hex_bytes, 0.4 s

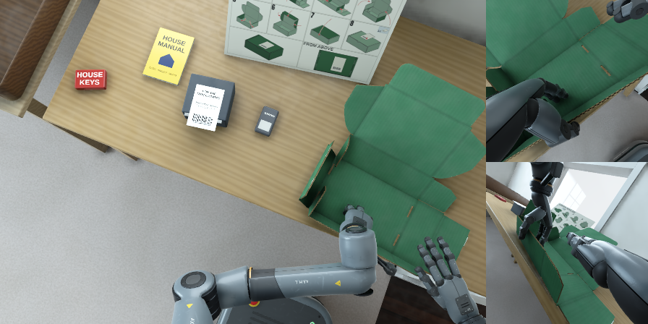R 451 1070 -112, -26 87 41, -22 -47 85, 27, tips 58 103 74, 33 143 96, 6 150 106, -22 144 97. L 277 1086 -22, -10 94 -34, -44 -35 -83, 59, tips 23 -33 122, 29 -106 123, 6 -112 124, -18 -107 121. Base. Camera 1888, 0 99 16, 100 0 0

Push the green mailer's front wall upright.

8067EE7E97FC7F2818B898008008008008008008008008008008008007F080586975E8117BF6478097E5808800800800800800800800800800800800800
